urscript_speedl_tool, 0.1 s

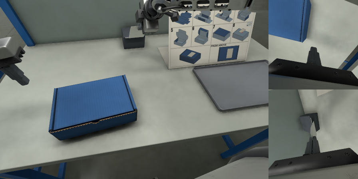R 27 260 569, -26 70 67, 13 71 -69, 0. L -338 291 281, 10 99 5, -96 11 -25, 0. Base. Head -18 50. Camera 436, 0 77 64, 100 0 0

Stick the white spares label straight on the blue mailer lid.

speedl(in_tool([-0.033, 0.173, -0.188, 0.00, 0.00, 0.00]), a=5) # right
rq_move(254) # right
speedl(in_tool([0.000, 0.000, 0.000, 0.00, 0.00, 0.00]), a=5) # left
rq_move(255) # left
set_base([0.000, 0.000, 0.00])
set_head([0.00, 0.00])
